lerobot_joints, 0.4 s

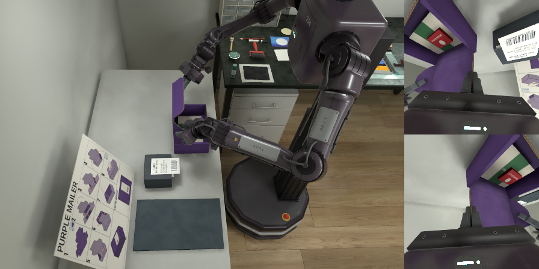R joints 16 42 -39 97 -31 -25 48, 548 -125 160, 56 44 -70, -60 80 1, 3. L joints 24 48 -52 98 -25 -23 56, 545 124 159, 56 -44 -70, 60 80 -1, 3. Torso joints 921. Base. Camera 538 900 1157, -7 -61 -79, -100 4 5
{"right_j1.pos": 15.8, "right_j2.pos": 42.0, "right_j3.pos": -38.6, "right_j4.pos": 97.1, "right_j5.pos": -30.9, "right_j6.pos": -24.8, "right_j7.pos": 48.4, "right_grip.pos": 2, "left_j1.pos": 24.0, "left_j2.pos": 47.6, "left_j3.pos": -51.9, "left_j4.pos": 98.0, "left_j5.pos": -25.4, "left_j6.pos": -22.6, "left_j7.pos": 55.9, "left_grip.pos": 2, "t1.pos": 920.9, "forward.pos": 0.0, "left.pos": 0.0, "turn_left.pos": 0.0}

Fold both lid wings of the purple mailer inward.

{"right_j1.pos": 12.2, "right_j2.pos": 33.1, "right_j3.pos": -48.5, "right_j4.pos": 102.5, "right_j5.pos": 5.5, "right_j6.pos": -53.7, "right_j7.pos": 46.8, "right_grip.pos": 0, "left_j1.pos": 20.3, "left_j2.pos": 38.3, "left_j3.pos": -58.5, "left_j4.pos": 102.8, "left_j5.pos": 2.9, "left_j6.pos": -54.1, "left_j7.pos": 59.0, "left_grip.pos": 0, "t1.pos": 919.4, "forward.pos": 0.0, "left.pos": 0.0, "turn_left.pos": 0.0}
